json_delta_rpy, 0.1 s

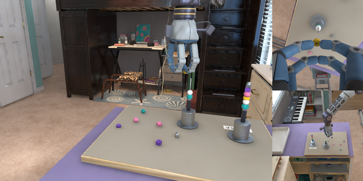R 902 12 190, -1 0 -100, -4 -100 0, 9, tips 18 -14 132, 18 12 131, -18 6 129, -18 -6 129. Base. Camera 631 -570 334, 22 93 -30, 97 -23 0

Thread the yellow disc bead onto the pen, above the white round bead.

{"arm": {"position": {"x": 1.7, "y": -0.6, "z": 0.1}, "rotation": {"roll": 0.0, "pitch": 0.1, "yaw": 0.3}, "grip": 0.00}}
